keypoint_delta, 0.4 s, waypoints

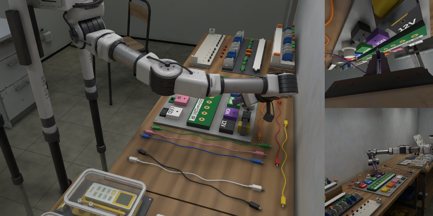R 274 591 942, -43 64 64, -83 -1 -55, 11. Base. Camera 677, 0 55 83, 100 0 0

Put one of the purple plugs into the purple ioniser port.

R502523500492500494510500506
